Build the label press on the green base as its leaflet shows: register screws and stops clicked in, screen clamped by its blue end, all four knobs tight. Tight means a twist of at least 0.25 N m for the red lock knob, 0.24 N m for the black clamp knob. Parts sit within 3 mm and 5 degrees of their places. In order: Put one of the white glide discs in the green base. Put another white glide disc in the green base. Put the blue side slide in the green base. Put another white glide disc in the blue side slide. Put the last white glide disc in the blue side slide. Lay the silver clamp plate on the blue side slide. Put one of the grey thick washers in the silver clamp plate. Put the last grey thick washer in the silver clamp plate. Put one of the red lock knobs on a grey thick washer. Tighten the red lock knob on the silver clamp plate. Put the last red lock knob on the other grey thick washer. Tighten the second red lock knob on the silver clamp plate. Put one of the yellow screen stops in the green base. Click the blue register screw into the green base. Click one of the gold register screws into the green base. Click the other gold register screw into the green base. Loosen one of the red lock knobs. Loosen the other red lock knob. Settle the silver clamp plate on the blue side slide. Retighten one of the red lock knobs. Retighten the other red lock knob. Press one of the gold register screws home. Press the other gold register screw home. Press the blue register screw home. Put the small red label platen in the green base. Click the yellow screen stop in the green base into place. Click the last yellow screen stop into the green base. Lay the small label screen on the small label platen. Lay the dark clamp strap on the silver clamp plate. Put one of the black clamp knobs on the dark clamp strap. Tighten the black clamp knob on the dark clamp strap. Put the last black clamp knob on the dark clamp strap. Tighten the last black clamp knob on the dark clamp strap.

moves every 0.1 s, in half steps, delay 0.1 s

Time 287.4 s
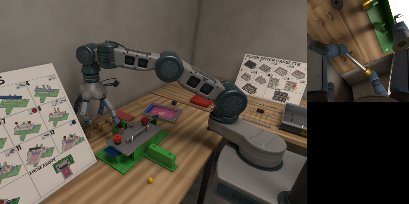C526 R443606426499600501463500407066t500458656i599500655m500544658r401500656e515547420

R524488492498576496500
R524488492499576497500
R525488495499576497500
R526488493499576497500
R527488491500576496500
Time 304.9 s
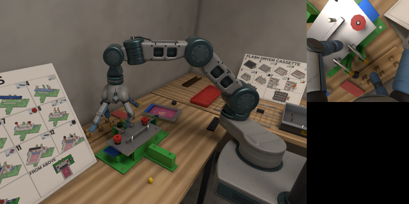C526 R467605420500600500418500558088t500447657i624500638m500554657r376500638e538534424

R497500501494500491500
R499502502
hold
hold
hold
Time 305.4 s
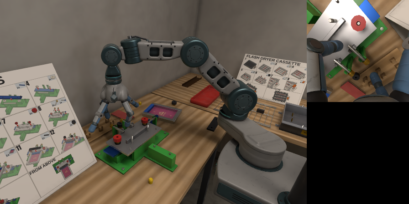C526 R467605420504600497419505558088t500447657i624500638m500554657r376500638e535535426

hold
hold
R500516500
R500532500
R500536500500498500500
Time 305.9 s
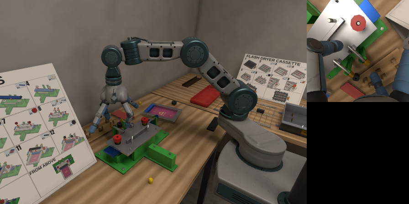C526 R467607420504600497419505558088t500447657i624500638m500554657r376500638e535535426

R502532501
R500526500
R500518500
R500510500
R500506500
